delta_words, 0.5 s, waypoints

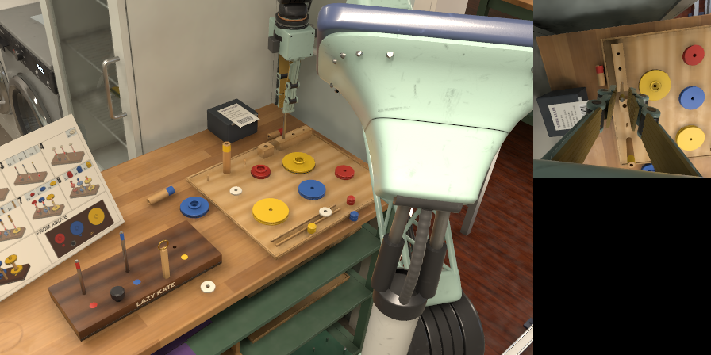R 90 848 1440, 0 100 -1, 42 -1 -91, 22. Base. Camera 1012, 2 62 79, 100 -4 0

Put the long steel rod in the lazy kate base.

R down 80 tipaway 0
